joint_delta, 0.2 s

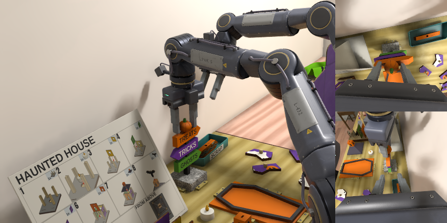R joints 7 46 1 52 21 86 81, 607 -179 227, -2 67 -74, 100 2 0, 34. L joints -47 76 -73 41 48 92 172, 593 -41 181, -1 0 -100, -27 -96 0, 50. Torso joints 504. Base. Camera -208 1091 803, 56 -74 -38, -81 -59 -5

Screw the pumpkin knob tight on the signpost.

L487571298506693560501500 B500500500
